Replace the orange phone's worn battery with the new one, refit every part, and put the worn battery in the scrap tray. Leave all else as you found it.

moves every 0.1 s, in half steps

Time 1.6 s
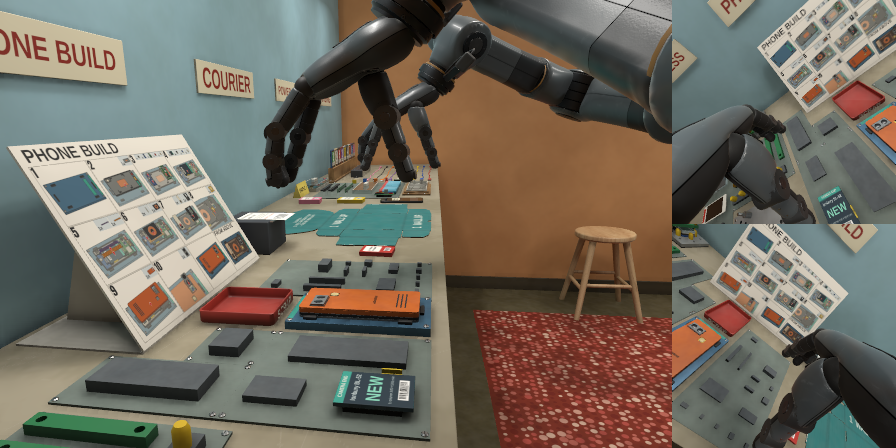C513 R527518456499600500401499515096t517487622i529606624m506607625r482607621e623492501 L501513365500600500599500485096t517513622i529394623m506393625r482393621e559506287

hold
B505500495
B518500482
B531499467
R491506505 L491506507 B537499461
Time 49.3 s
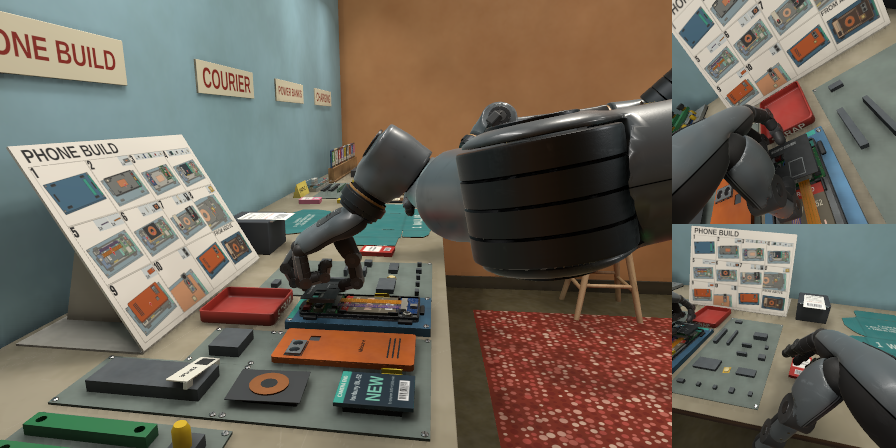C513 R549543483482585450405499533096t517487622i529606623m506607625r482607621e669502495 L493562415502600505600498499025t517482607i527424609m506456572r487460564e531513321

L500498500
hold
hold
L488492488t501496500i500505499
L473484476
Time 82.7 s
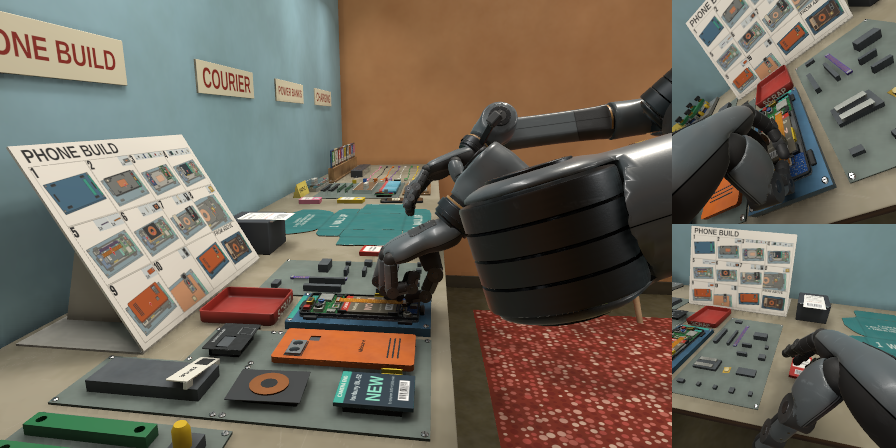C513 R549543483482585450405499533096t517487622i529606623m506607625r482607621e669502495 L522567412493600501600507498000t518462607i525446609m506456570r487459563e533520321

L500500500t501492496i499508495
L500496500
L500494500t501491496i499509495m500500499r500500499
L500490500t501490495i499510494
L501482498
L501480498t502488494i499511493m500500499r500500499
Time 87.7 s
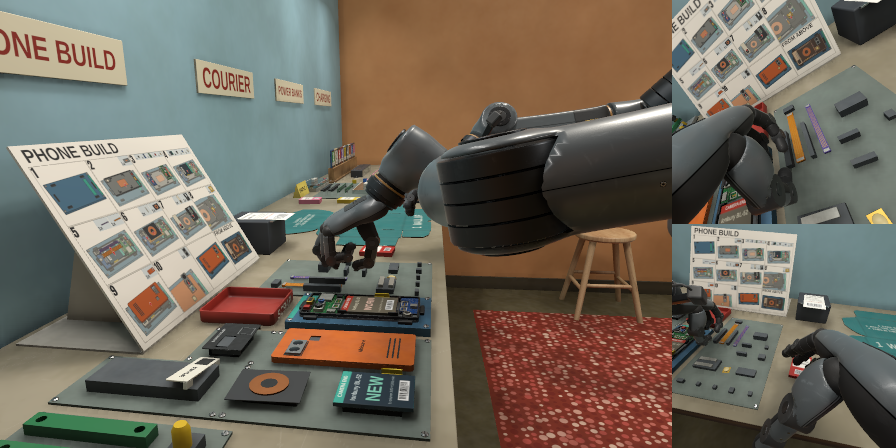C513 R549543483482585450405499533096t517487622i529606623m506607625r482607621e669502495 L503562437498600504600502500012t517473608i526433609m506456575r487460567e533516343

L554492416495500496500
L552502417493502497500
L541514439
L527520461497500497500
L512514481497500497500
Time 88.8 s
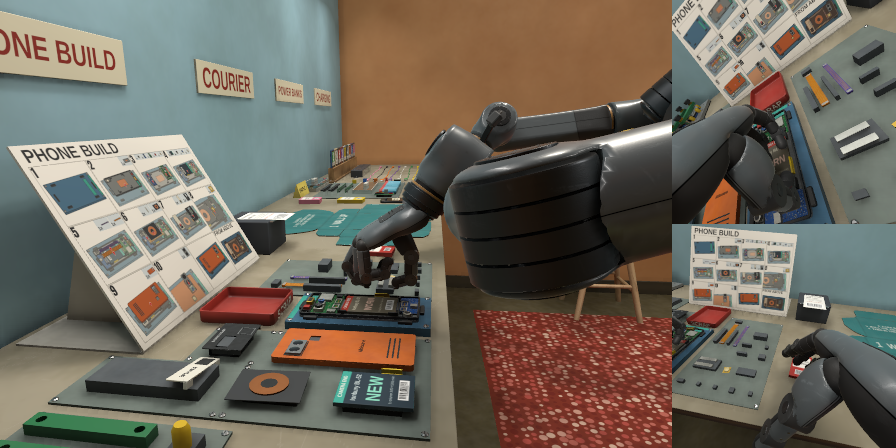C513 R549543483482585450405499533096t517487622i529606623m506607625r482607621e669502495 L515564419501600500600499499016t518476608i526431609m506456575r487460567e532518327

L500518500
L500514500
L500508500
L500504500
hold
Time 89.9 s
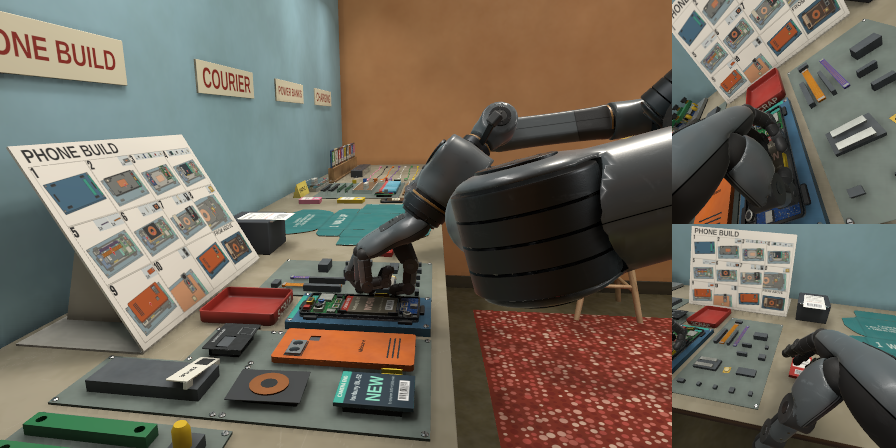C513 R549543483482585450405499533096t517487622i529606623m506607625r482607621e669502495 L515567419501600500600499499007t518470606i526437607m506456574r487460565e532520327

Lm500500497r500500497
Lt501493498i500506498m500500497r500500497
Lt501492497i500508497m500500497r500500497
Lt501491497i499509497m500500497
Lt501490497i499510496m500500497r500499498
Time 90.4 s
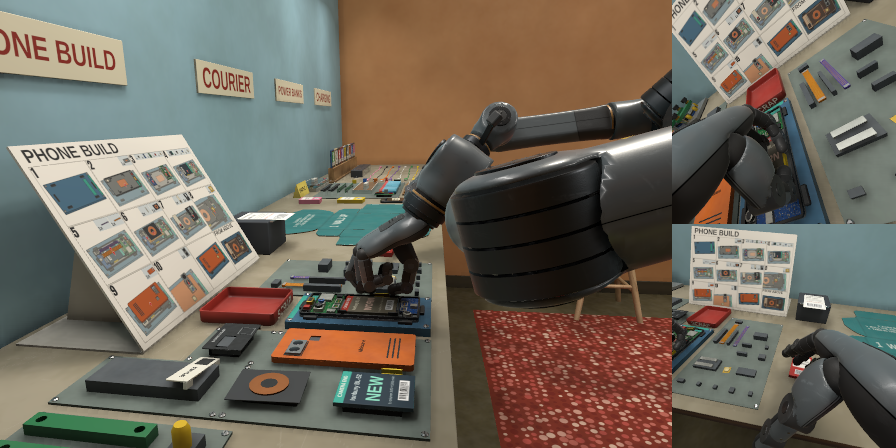C513 R549543483482585450405499533096t517487622i529606623m506607625r482607621e669502495 L515566419501600500600499499006t518470607i525437608m506456569r487460561e532520327

Lt501489496m500500497r500499498
Lt501488495i499511494
hold
Lt502487495i499513494m500499499r500499499
hold
L500500500t502485494i499514493m500500498r500499498
L501498498
L501496498t502483493i499515492m500500499
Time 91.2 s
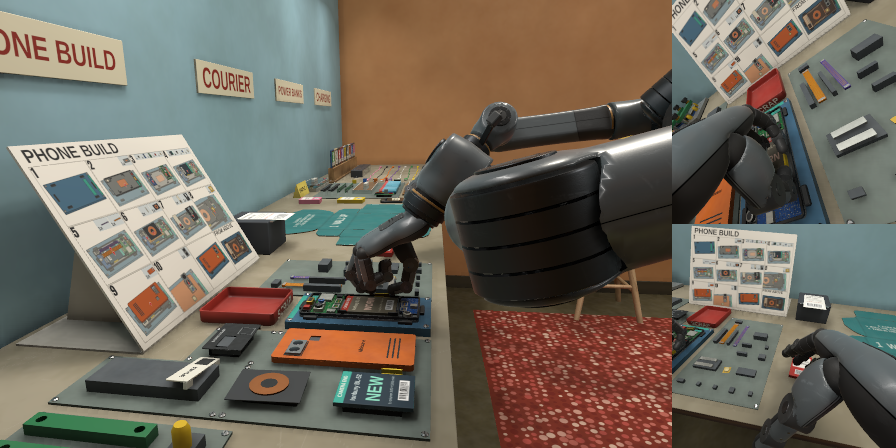C513 R549543483482585450405499533096t517487622i529606623m506607625r482607621e669502495 L515566419501600500600499499006t518469608i525437609m506456565r487458558e532519327

L500494500
L498492499t502483492i499516491m500499499r500500499
L498492499
L501492498
hold
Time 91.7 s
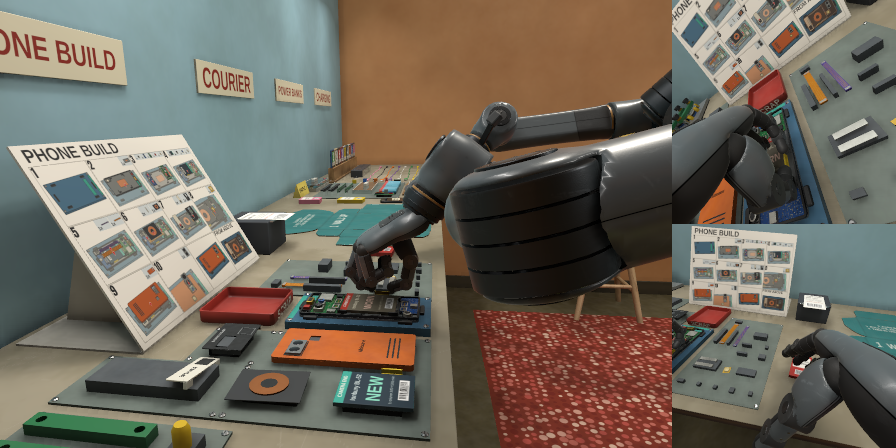C513 R549543483482585450405499533096t517487622i529606623m506607625r482607621e669502495 L515565419501600500600499499006t517469608i525437609m506455564r486458556e532519327

L498504499e498492499
L498508499
hold
hold
L500502500
hold
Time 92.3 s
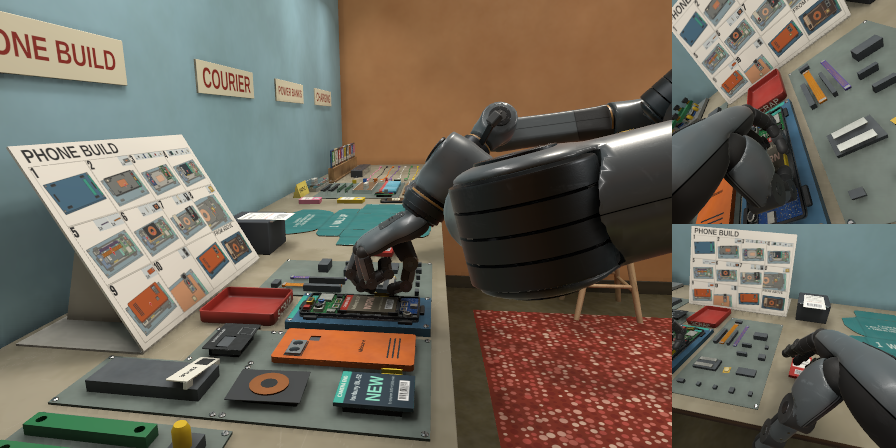C513 R549543483482585450405499533096t517487622i529606623m506607625r482607621e669502495 L515566419501600500600499499006t517469608i525437609m506455564r486458556e532518327

Lt502487494i499513493
Lt501496498i500505498
Lt500501500i500499500
Lt500502500
Lt500502500i500497500
Lt500503500i500497500
Lt500506500i501494500m500501502r500501502
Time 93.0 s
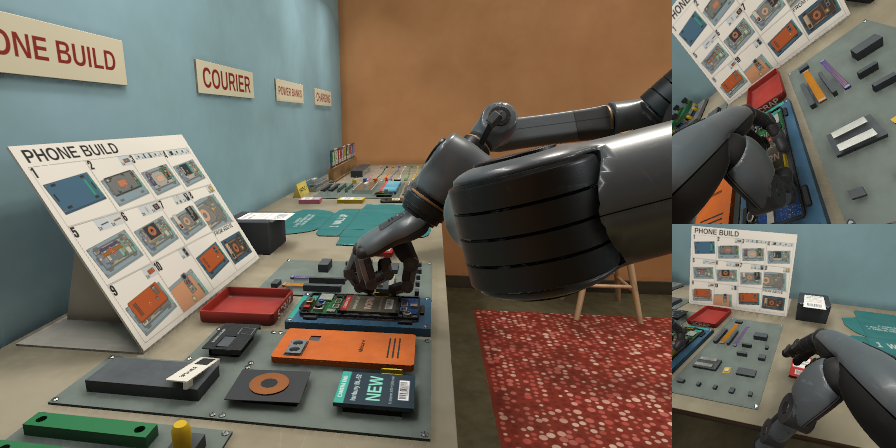C513 R549543483482585450405499533096t517487622i529606623m506607625r482607621e669502495 L515566419501600500600499499010t517472608i526435609m506455564r486458556e532518327

Lt500511501i501490500m500501505r500501505
Lt500510501m500500506r500501505
Lt500506500m500500506r500501506
Lt500503499m500500506r500501505
Lt500501499m500501505r500501504
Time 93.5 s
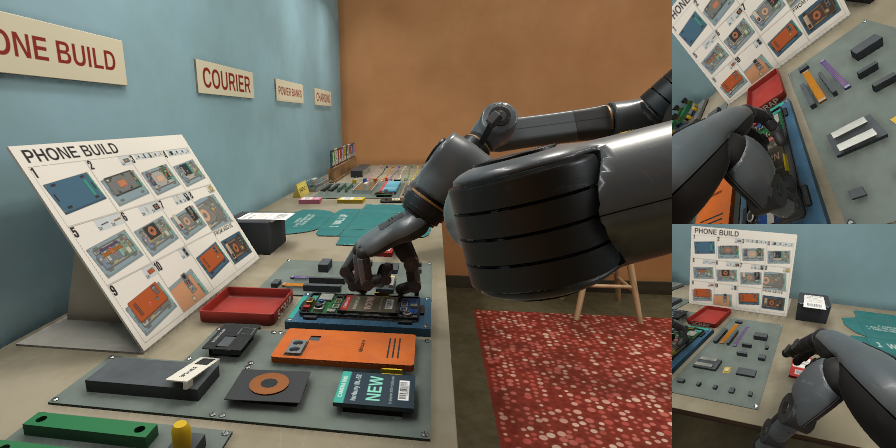C513 R549543483482585450405499533096t517487622i529606623m506607625r482607621e669502495 L515566419501600500600499499025t517482608i527425609m506456573r487460565e532518327

hold
Lr500500501
L500498500r500500501
L501488498
L498476495
L488474482
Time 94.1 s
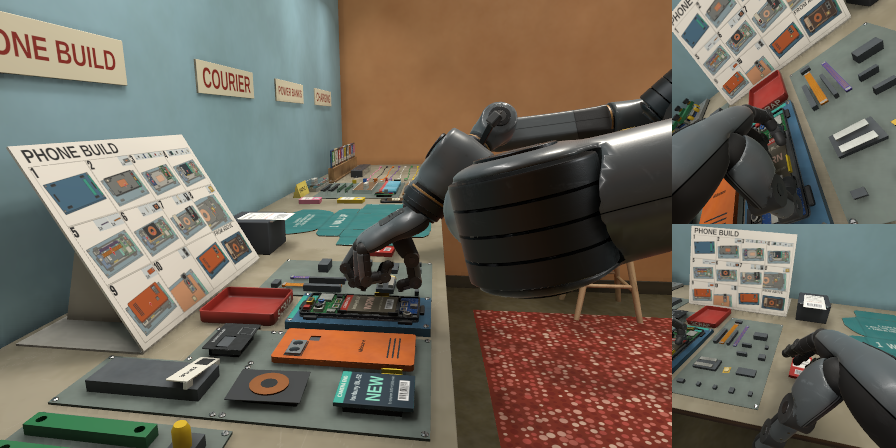C513 R549543483482585450405499533096t517487622i529606623m506607625r482607621e669502495 L514564418501600500600499499025t517483608i527425609m506456575r487460567e532517327

L480478470500502500500
L478488465
L480496470500502500500
L488500482
L496500494
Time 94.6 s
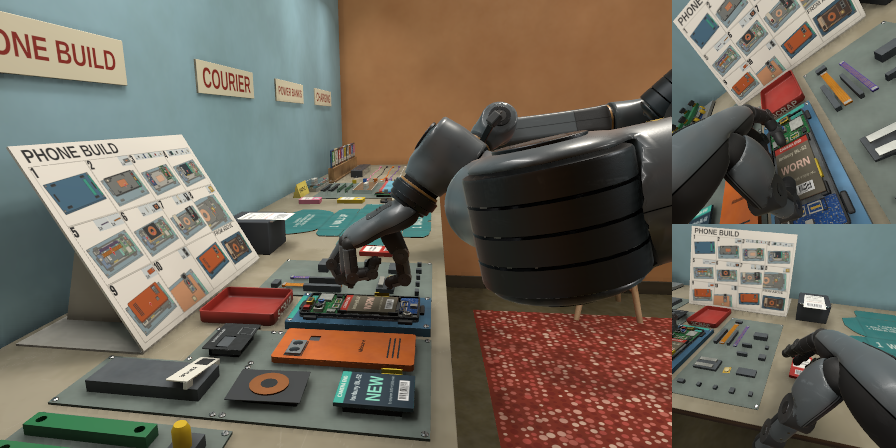C513 R549543483482585450405499533096t517487622i529606623m506607625r482607621e669502495 L510561411501600500600499497025t517483608i527425609m506456575r487460567e532516319

hold
hold
L500506500t500502500i500497500
L498512499t500508506i501492506
L498514499t500512513i501487514
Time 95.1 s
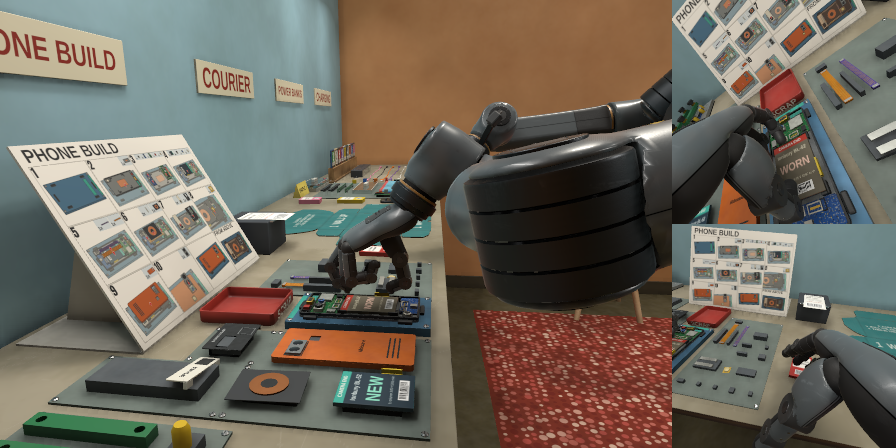C513 R549543483482585450405499533096t517487622i529606623m506607625r482607621e669502495 L509562411501600500600499497033t517487612i527419614m506456575r487460567e532516319

L500512500t500510512
hold
hold
Lt500501501
hold
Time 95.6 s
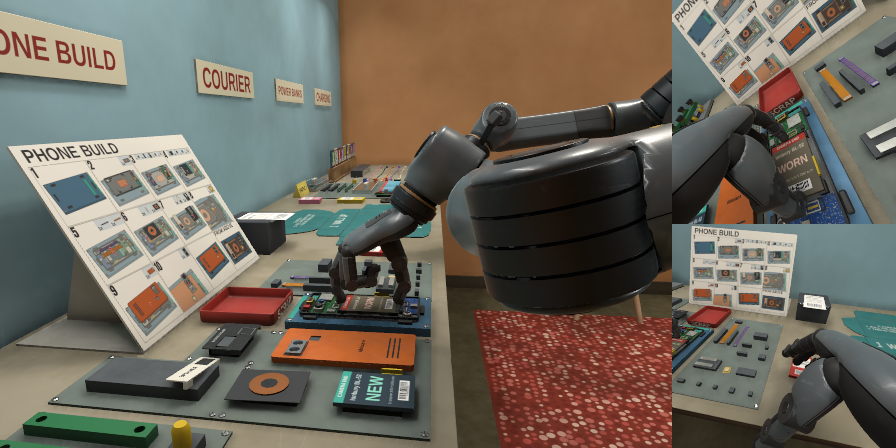C513 R549543483482585450405499533096t517487622i529606623m506607625r482607621e669502495 L509563411501600500600499497045t517495622i527412623m506456575r487460567e532517319

Lt500499498i500503496
L500504500t500496498i500503500
Lt500490499i499510500m500500498r500500498
L500502500t501483499i499516499m500500497r500500497
Lt501483498i499517497m500500497
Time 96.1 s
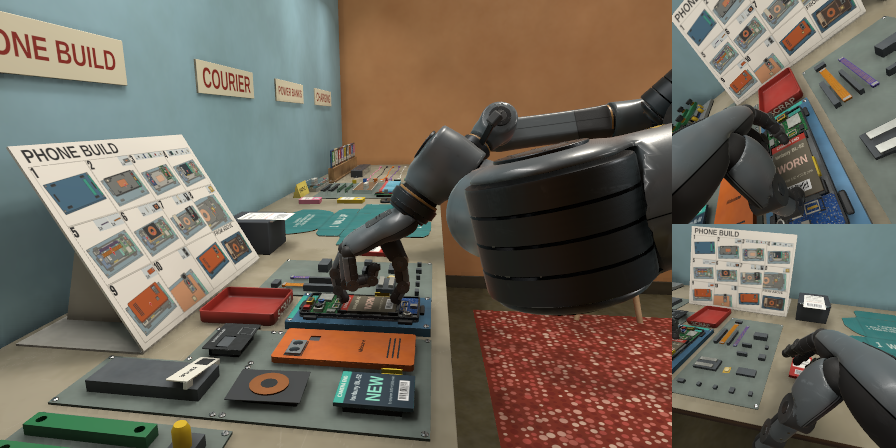C513 R549543483482585450405499533096t517487622i529606623m506607625r482607621e669502495 L509563411501600500600499497038t517491621i527417622m506456572r487460564e532517319

Lm500500497r500500497
Lm500500497r500500497
Lm500500497r500500497
Li499517497m500500497r500500497
hold
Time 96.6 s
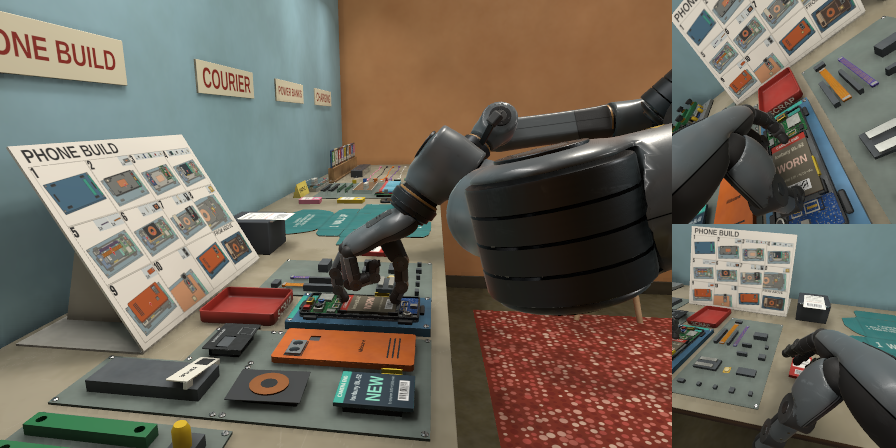C513 R549543483482585450405499533096t517487622i529606623m506607625r482607621e669502495 L510563411501600500600499497037t517490621i527415622m506456568r487460560e532517319

Lm500500497r500499497
hold
L498500499t501486497m500500497
L498494499m500499498r500499499
L498482499
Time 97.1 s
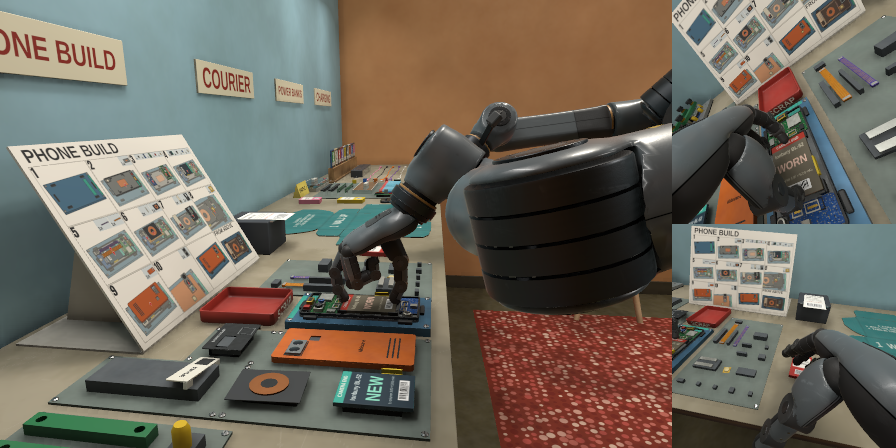C513 R549543483482585450405499533096t517487622i529606623m506607625r482607621e669502495 L510563411501600500600499497037t517489622i527415622m506456564r487458557e532517319

L498474499
L500480500
hold
hold
hold
L484492502t501489497i499514498r500499499e497488501
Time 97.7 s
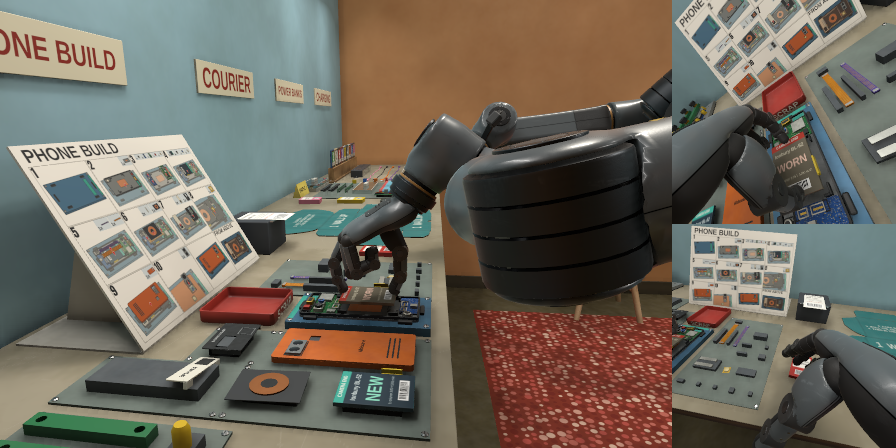C513 R549543483482585450405499533096t517487622i529606623m506607625r482607621e669502495 L509560411501600500600499497037t517489621i527415622m506455564r487458557e532516319

L467484506t501491498i499513499e496482505
L444484509t501493498i499512499e496484509
L422490515499500502500t501494498i499511499e496488520
L408494518t500495498e496490524
L405496519i499510499e496488531
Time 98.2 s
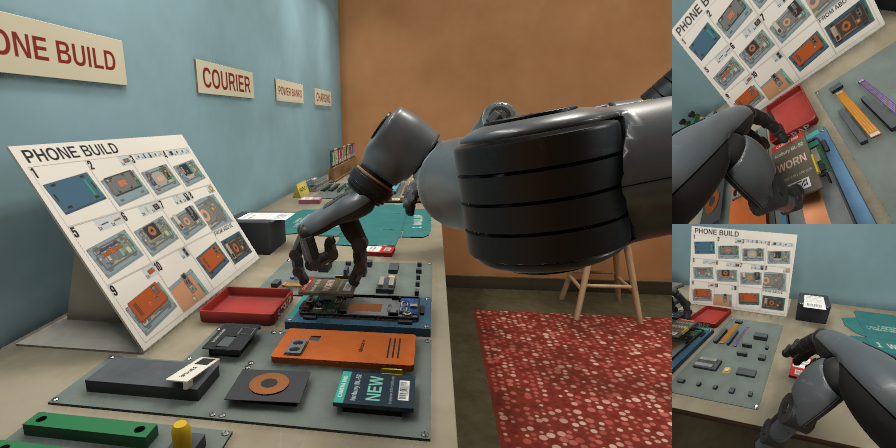C513 R549543483482585450405499533096t517487622i529606623m506607625r482607621e669502495 L493557415501600499600499497037t517488621i527414622m506455564r486457556e531512323

L404500518t500496498
L404502518499500502500
L408506518
L418510516
L442518510501500503500
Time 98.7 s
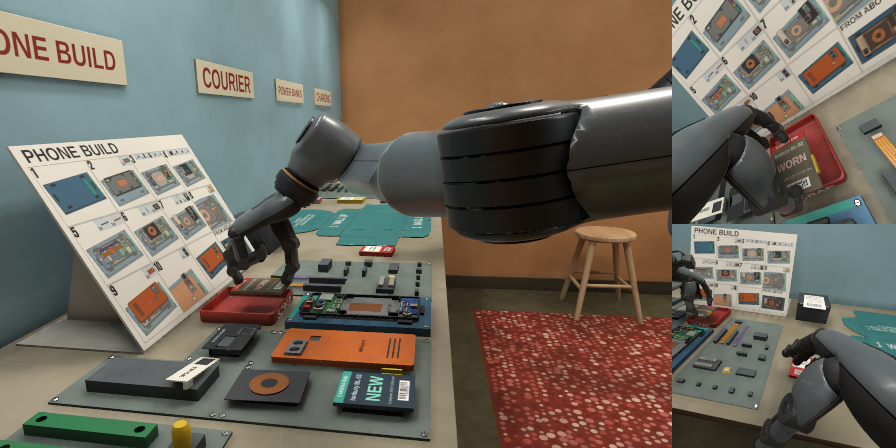C513 R549543483482585450405499533096t517487622i529606623m506607625r482607621e669502495 L468558419501600498600499497037t517489621i527414622m506455564r486457556e531511336

L466522508
L486516503
hold
L500500500
hold
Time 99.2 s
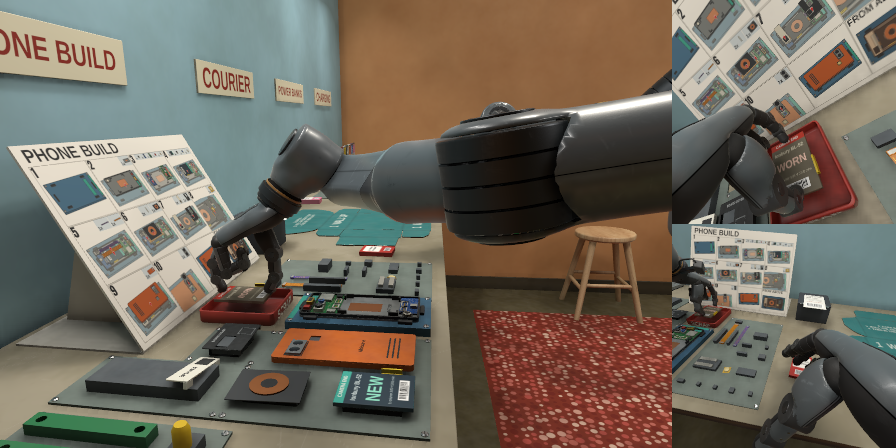C513 R549543483482585450405499533096t517487622i529606623m506607625r482607621e669502495 L463561420500600499600500497037t517489621i527414622m506455564r486457556e531512339

L502502501
L504512502
L504524502
L502526501
L500522500e502506501
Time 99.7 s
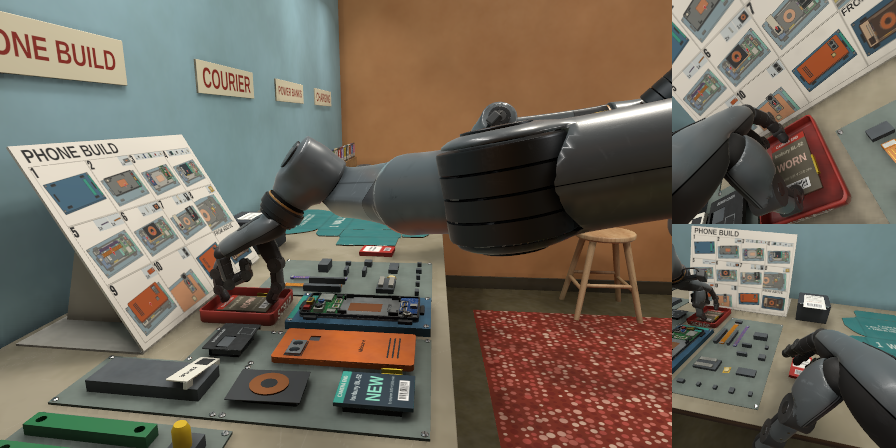C513 R549543483482585450405499533096t517487622i529606623m506607625r482607621e669502495 L464566420500600499600500497037t517489621i527414622m506455564r486457556e532514339

L500512500e501498498
hold
L501502498
hold
Lt501497500i500507500
Lt500499500i500502500
Lt500500501i500499501
Lt500500502i500498502
Lt500501502i500498503
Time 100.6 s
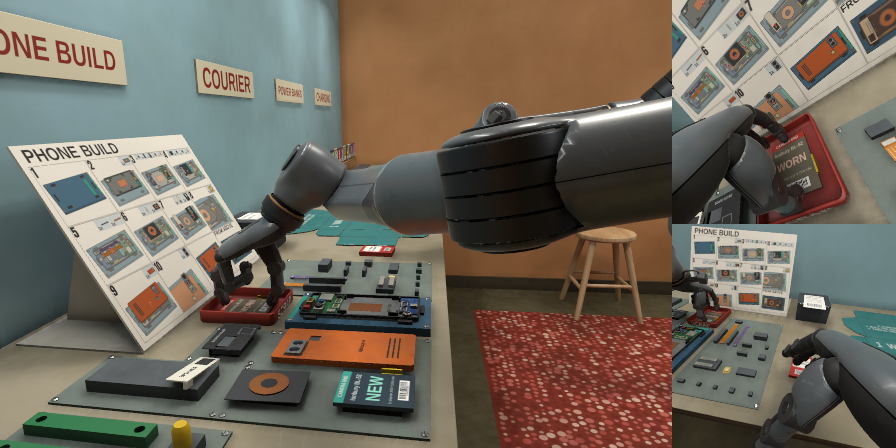C513 R549543483482585450405499533096t517487622i529606623m506607625r482607621e669502495 L464566420500600499600500497037t517488621i527414623m506455564r486457556e532514339

hold
Lt499503501
Lt499503501i500497500
L500504500t499503500
L500492500t500504500
L498480499i500496500
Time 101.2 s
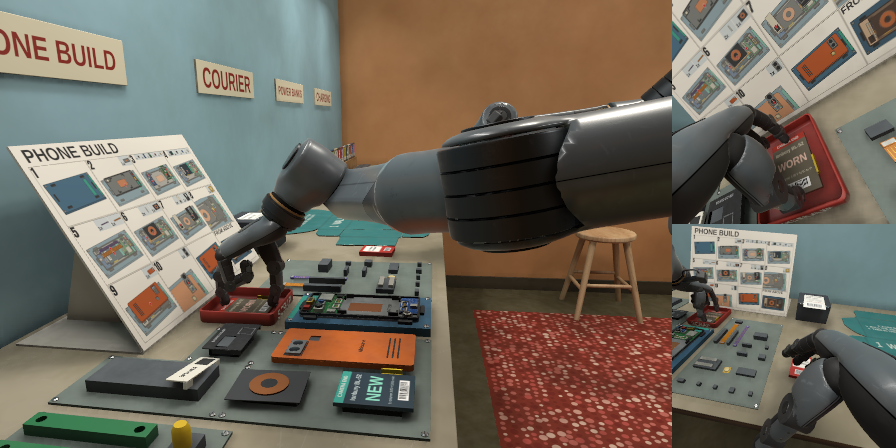C513 R549543483482585450405499533096t517487622i529606623m506607625r482607621e669502495 L464565420500600499600500497040t516490623i527412625m506455564r486457556e532513339

L498470499m500500501r500500501
L502470501t500503500i500499500m500501505r500501505
L502480501t500504501m500500506
Lt500504501m500500506r500501505
Lm500500506r500501505
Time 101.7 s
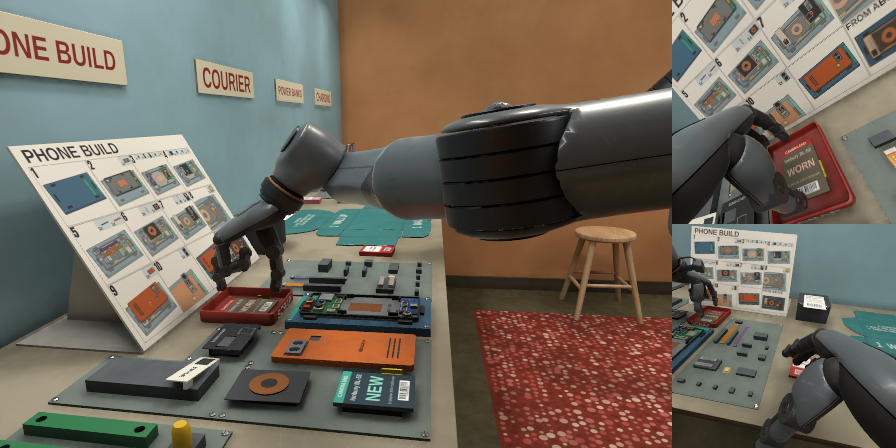C513 R549543483482585450405499533096t517487622i529606623m506607625r482607621e669502495 L464560420500600499600500497046t516496624i527410625m506456570r487458561e531511339

Lt500502500r500501505
L502498496t500500498i500501498m500500503r500501504
L511492485t501498500i500504500
L522486468t500500499i500501499m500500501
L538486444t500500499
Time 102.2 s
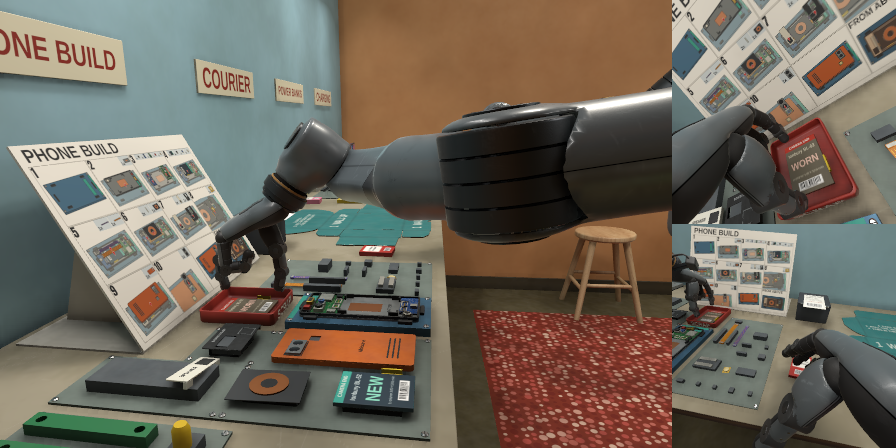C513 R549543483482585450405499533096t517487622i529606623m506607625r482607621e669502495 L466558417499600499600501497045t517496623i527413624m506456575r487460567e531511334

L551492424i500499499e503500404
L558494412501498498500e509494395
L562496409
L564500409501500498500
L564500409
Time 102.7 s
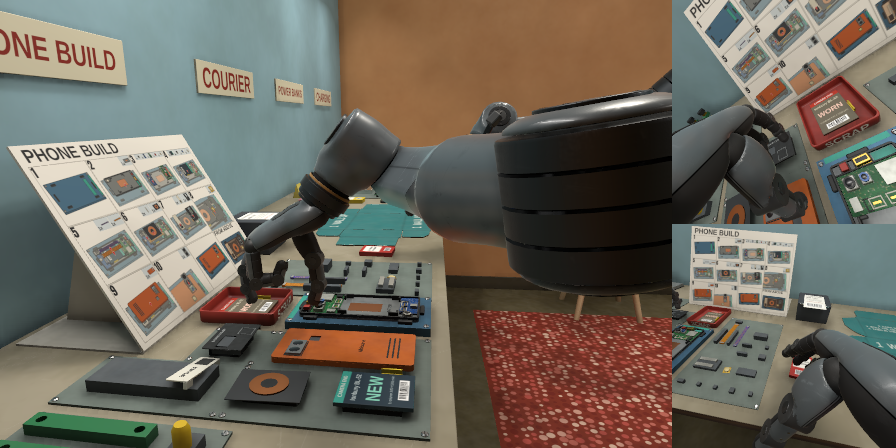C513 R549543483482585450405499533096t517487622i529606623m506607625r482607621e669502495 L481557395499600500600501498045t517496622i527412623m506456575r487460567e534511307

L564500409
L564502409499500497500e548482405
L562504409e555474408
L562506409e561468415
L560510412
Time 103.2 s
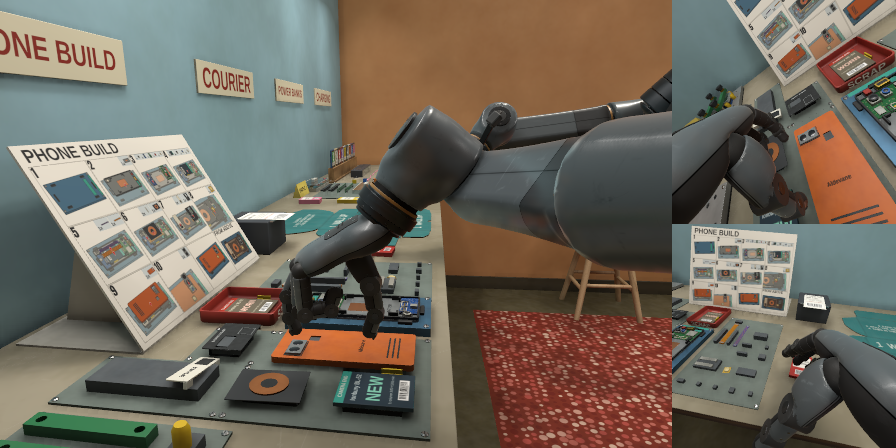C513 R549543483482585450405499533096t517487622i529606623m506607625r482607621e669502495 L498557371499600500600501498045t517496622i527412623m506456575r487460567e548506281

L555512421
L542520441499500497500
L525524465
L511516485
L502506494
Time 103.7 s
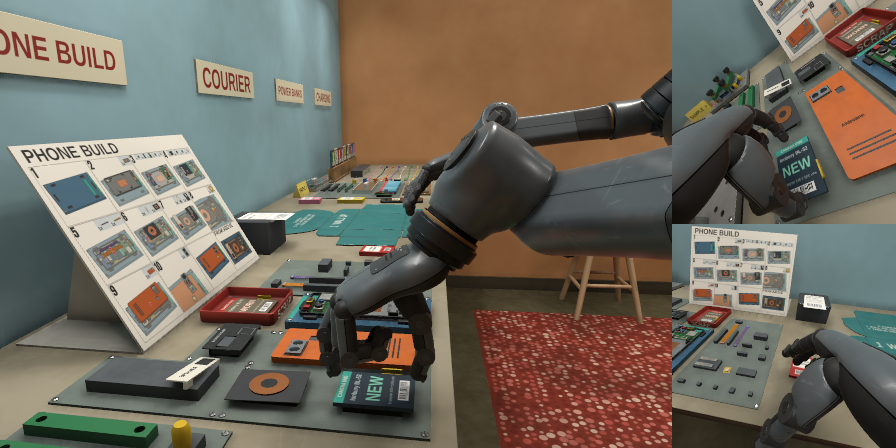C513 R549543483482585450405499533096t517487622i529606623m506607625r482607621e669502495 L507562357500600500600500498045t517496622i527412623m506456575r487460567e560501270

hold
hold
L500506500
L500512500
L500514500
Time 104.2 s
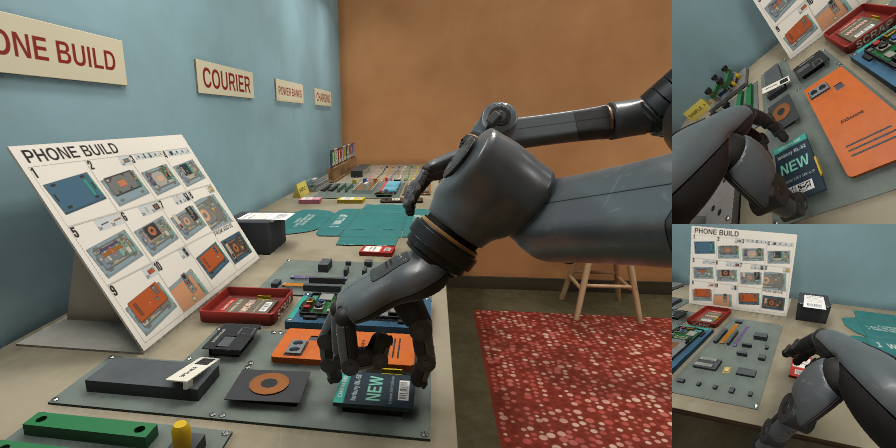C513 R549543483482585450405499533096t517487622i529606623m506607625r482607621e669502495 L508564357501600500600499498045t517496622i527412623m506456575r487460567e560501270

L500510500
L500506500
hold
hold
L500502500t500498498i500502496
L500504500t500495498i500503500
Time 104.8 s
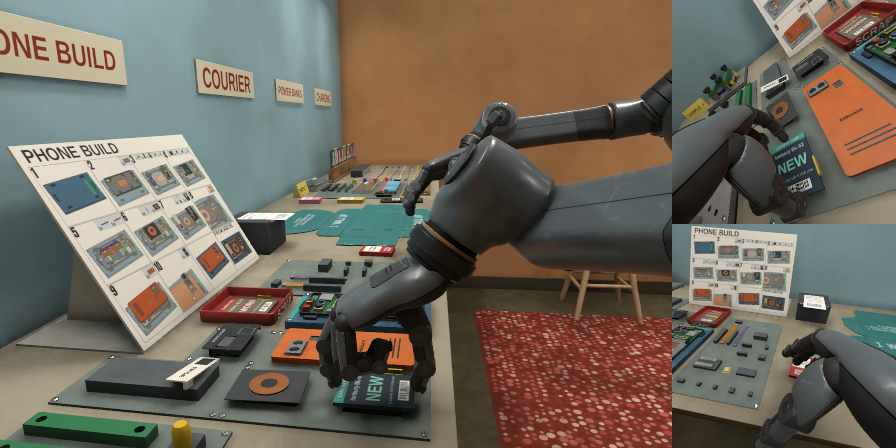C513 R549543483482585450405499533096t517487622i529606623m506607625r482607621e669502495 L507565357501600500600499498044t517495621i527413621m506456575r487460567e560502270

Lt500489500i499510500m500500498r500500498
Lt501483499i499516499m500500497r500500497
Lt501483498i499518497m500500497
L501504498501500498500m500500497r500500497
Lm500500497r500500497
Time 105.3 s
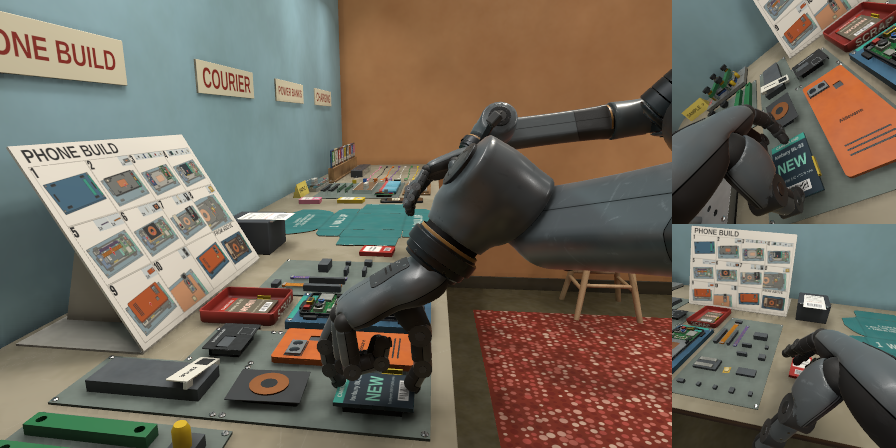C513 R549543483482585450405499533096t517487622i529606623m506607625r482607621e669502495 L507565357501600500600499498037t516490621i527416622m506456571r487460563e560502270

Lm500500497r500500497
Lm500500497r500500497
hold
Lm500500497r500499497
L498500499
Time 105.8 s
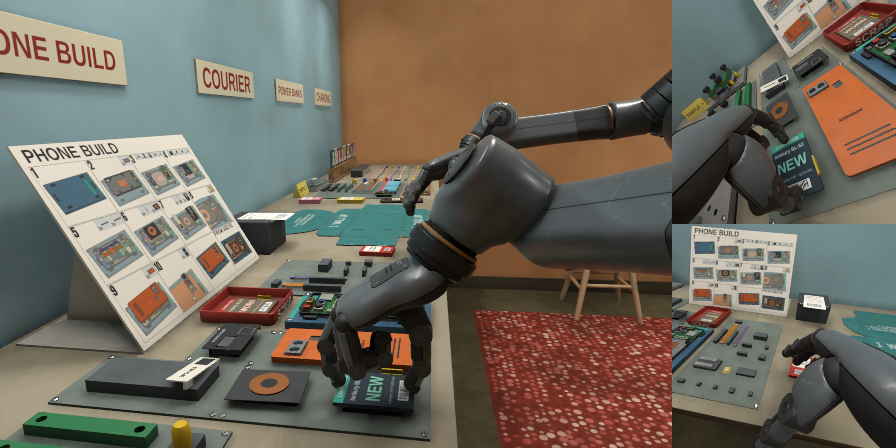C513 R549543483482585450405499533096t517487622i529606623m506607625r482607621e669502495 L508565357501600500600499498037t516489621i527415622m506456566r487459558e560502270

L498494499m500500497r500499498
L500482500
L500476500
L502482501m500499499r500499499
hold
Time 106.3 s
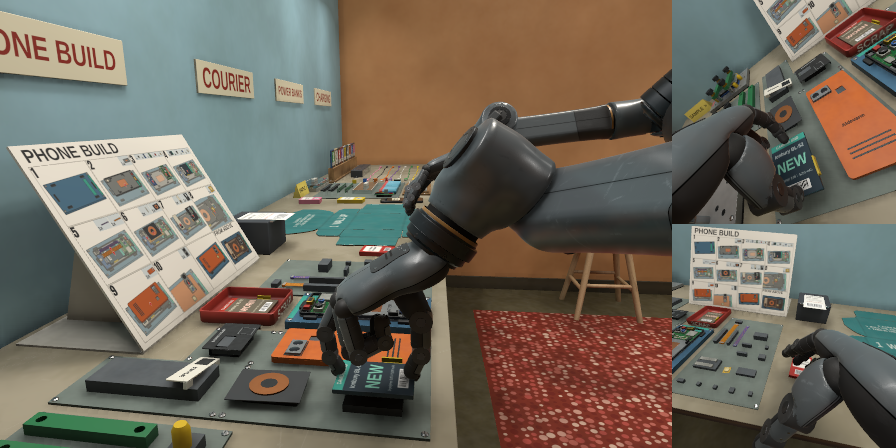C513 R549543483482585450405499533096t517487622i529606623m506607625r482607621e669502495 L508561357501600500600499498037t516489621i527415622m506455564r487458557e560500270

L500498500
hold
L499496502t502488498i499516498
L500488515t502490498i499513498
L501480535t502492498i499512498
L501480565t501493498i499511498
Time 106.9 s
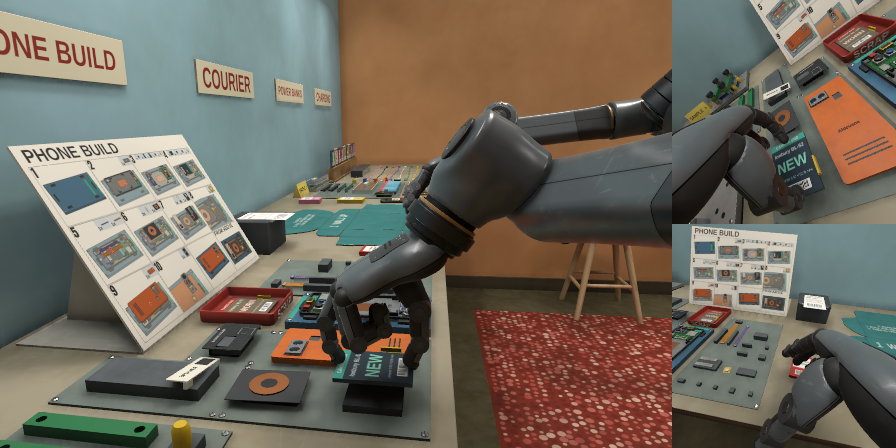C513 R549543483482585450405499533096t517487622i529606623m506607625r482607621e669502495 L508559361501600500600499498037t517489621i527415622m506455563r486458556e557502272

L503486592t501494498i499510499e429538568
L504494606e422536589
L504496610499500502500t500495499e428534600
L504498610t500496499i499510499e438528602
L505500608e449522607
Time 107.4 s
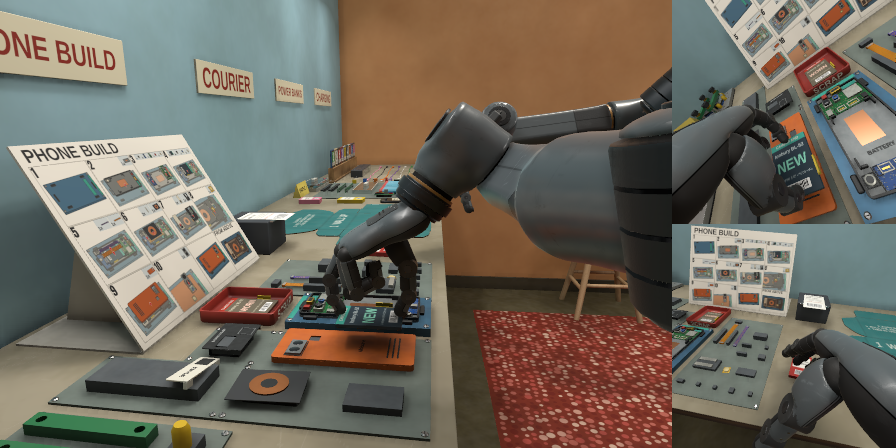C513 R549543483482585450405499533096t517487622i529606623m506607625r482607621e669502495 L508557388501600500600499498037t517489621i527415622m506455563r486458556e539511296

L506504606e460518601
L504506599
L502512572
L502514546
L502510520
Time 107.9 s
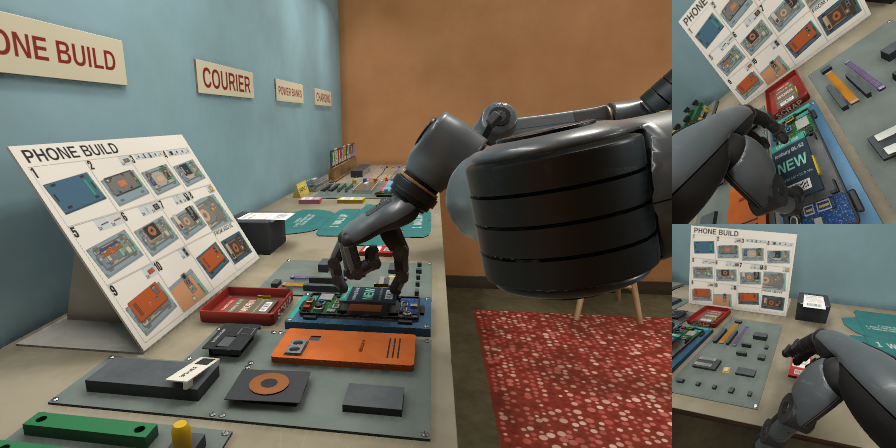C513 R549543483482585450405499533096t517487622i529606623m506607625r482607621e669502495 L509559410501600499600499498038t517490621i527415622m506455563r486458556e532515318

hold
L498500499502500501500
hold
L500500500t501493499i499510499
L500504500501502498500t501487498i499516498
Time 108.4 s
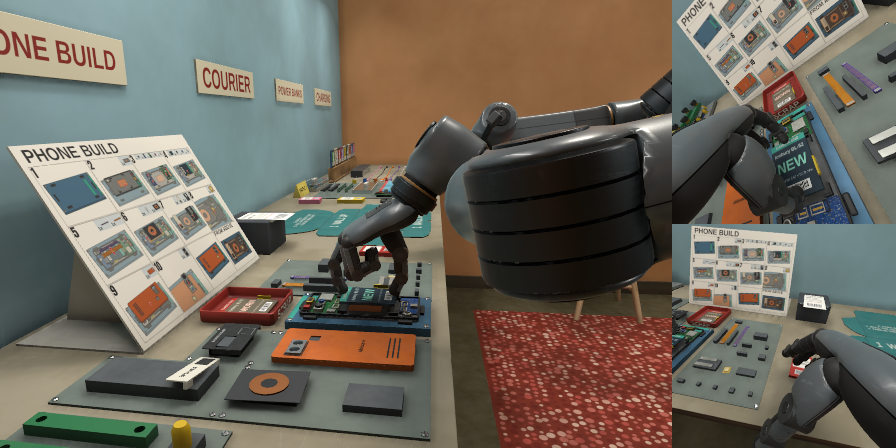C513 R549543483482585450405499533096t517487622i529606623m506607625r482607621e669502495 L509560411500600500600500498038t517490621i527415622m506455563r486458556e532515319

L500510500t501486498i499517498
L500512500
L502512501
L500510500
L500510500
